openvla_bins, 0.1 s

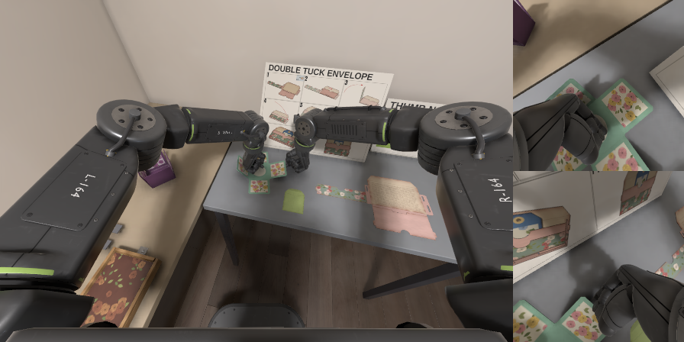R 110 -19 688, -66 47 59, 75 41 51, 0, tips 18 37 68, 15 39 104, 5 36 62, -8 33 56, -19 32 50. L 19 -16 693, 60 47 65, 80 -36 -48, 0, tips 18 -37 67, 15 -39 104, 5 -36 62, -8 -34 56, -19 -33 50. Base. Head 0 50. Camera 533, 0 -64 -77

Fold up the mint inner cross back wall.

125 125 124 131 129 127 0 128 128 128 128 128 128 128 128 128 128 128 128 128 128 128 128 128 128 128 128 128 0 128 128 128 128 128 128 128 128 128 128 128 128 128 128 128 128 128 128 128 128
